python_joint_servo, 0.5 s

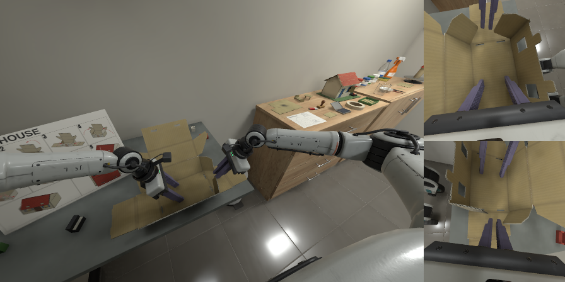R joints 66 58 -82 104 -99 54 -44, 498 -189 35, 25 40 -88, 97 -8 24, 11. L joints 96 17 -123 86 -68 38 -30, 486 -12 19, 3 -40 -92, -100 -8 0, 60. Torso joints 361. Base. Camera 149 -31 540, 72 -28 -64, -36 -93 0
right.servo_j([1.159, 1.014, -1.438, 1.822, -1.719, 0.936, -0.771])
right.gripper.move(0.011)
left.servo_j([1.677, 0.302, -2.150, 1.508, -1.179, 0.662, -0.517])
left.gripper.move(0.060)
torso.move(0.361)
base.move(0.000, 0.000, 0.000)

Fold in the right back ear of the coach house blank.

right.servo_j([1.155, 0.963, -1.391, 1.599, -1.466, 0.995, -1.142])
right.gripper.move(0.040)
left.servo_j([1.654, 0.291, -2.156, 1.488, -1.189, 0.648, -0.520])
